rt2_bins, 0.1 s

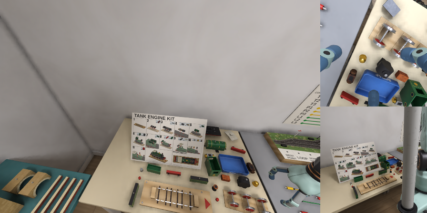R 285 -239 171, 0 0 -100, 6 100 0, 88, tips 0 -57 147, 43 25 147, -43 25 147. Base. Camera 58 224 716, 77 12 -63, 16 -99 0

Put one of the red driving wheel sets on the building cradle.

0 124 128 114 128 127 126 113 128 130 128 126 127 128 129 127 128 128 128 128
